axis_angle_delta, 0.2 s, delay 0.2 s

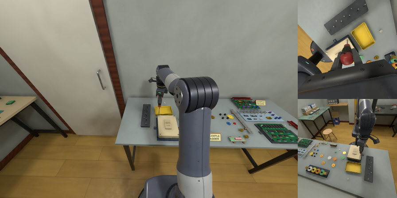R 580 80 1033, 1 0 -100, 96 -27 1, 31. Base. Camera 26 155 1504, 77 1 -64, 2 -100 0

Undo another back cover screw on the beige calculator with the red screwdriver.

position: 0.0 -0.1 0.0; rotation: 0.00 0.00 -1.00 53.3; gripper: 2.2
base: 0.0 0.0 0.0
